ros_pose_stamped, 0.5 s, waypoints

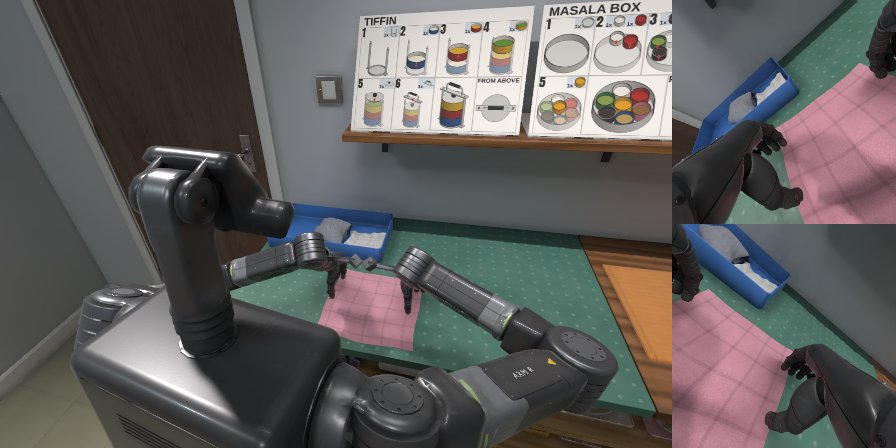R 518 -142 823, 0 0 -100, 100 9 0, 65, tips 15 7 124, 21 87 125, 4 87 126, -13 87 122, -27 90 109. L 500 61 824, 0 0 -100, -100 -9 0, 65, tips 15 -7 124, 21 -87 125, 4 -87 125, -13 -87 122, -27 -89 109. Base. Camera -151 -273 1509, 75 37 -55, 40 -91 -7
right_pose: {position: {x: 0.5179, y: -0.1419, z: 0.8228}, orientation: {x: -0.674, y: -0.738, z: 0.000, w: 0.000}}
right_gripper: {position: 0.0648}
right_thumb: {thumb_x: 0.0148, thumb_y: 0.0069, thumb_z: 0.1244}
right_index: {index_x: 0.0211, index_y: 0.0866, index_z: 0.1253}
right_middle: {middle_x: 0.0040, middle_y: 0.0868, middle_z: 0.1256}
right_ring: {ring_x: -0.0127, ring_y: 0.0867, ring_z: 0.1220}
right_little: {little_x: -0.0275, little_y: 0.0896, little_z: 0.1091}
left_pose: {position: {x: 0.4995, y: 0.0610, z: 0.8239}, orientation: {x: 0.739, y: -0.673, z: -0.002, w: 0.000}}
left_gripper: {position: 0.0651}
left_thumb: {thumb_x: 0.0149, thumb_y: -0.0068, thumb_z: 0.1244}
left_index: {index_x: 0.0210, index_y: -0.0868, index_z: 0.1248}
left_middle: {middle_x: 0.0040, middle_y: -0.0870, middle_z: 0.1250}
left_ring: {ring_x: -0.0128, ring_y: -0.0874, ring_z: 0.1217}
left_little: {little_x: -0.0273, little_y: -0.0890, little_z: 0.1092}
base: {forward: 0.0000, left: 0.0000, turn_left: 0.000}

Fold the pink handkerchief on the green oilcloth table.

right_pose: {position: {x: 0.5186, y: -0.1410, z: 0.8180}, orientation: {x: -0.674, y: -0.739, z: 0.000, w: 0.000}}
right_gripper: {position: 0.0649}
right_thumb: {thumb_x: 0.0149, thumb_y: 0.0073, thumb_z: 0.1243}
right_index: {index_x: 0.0210, index_y: 0.0872, index_z: 0.1252}
right_middle: {middle_x: 0.0041, middle_y: 0.0870, middle_z: 0.1256}
right_ring: {ring_x: -0.0127, ring_y: 0.0869, ring_z: 0.1220}
right_little: {little_x: -0.0275, little_y: 0.0892, little_z: 0.1091}
left_pose: {position: {x: 0.5007, y: 0.0619, z: 0.8182}, orientation: {x: 0.739, y: -0.673, z: 0.000, w: -0.001}}
left_gripper: {position: 0.0647}
left_thumb: {thumb_x: 0.0150, thumb_y: -0.0069, thumb_z: 0.1244}
left_index: {index_x: 0.0210, index_y: -0.0869, index_z: 0.1248}
left_middle: {middle_x: 0.0041, middle_y: -0.0871, middle_z: 0.1250}
left_ring: {ring_x: -0.0127, ring_y: -0.0876, ring_z: 0.1217}
left_little: {little_x: -0.0270, little_y: -0.0883, little_z: 0.1092}
